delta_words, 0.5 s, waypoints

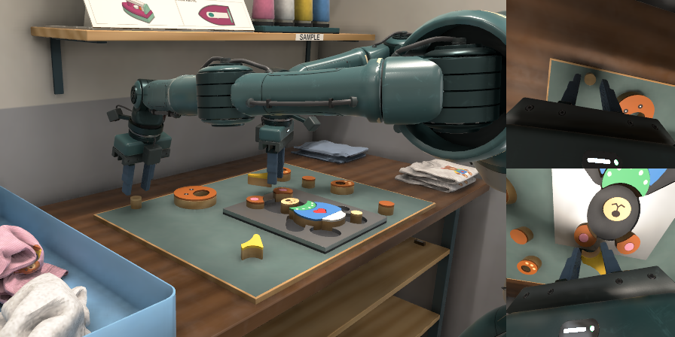R 61 327 1086, 1 100 5, -33 5 -94, 37. L -238 342 1023, -20 96 19, 69 1 73, 36. Base. Camera 401, 1 28 96, 100 -3 0

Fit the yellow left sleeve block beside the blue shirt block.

R right 25 near 128 tipnear 2 cw 57 tipleft 1 close 4 L right 0 B500500500
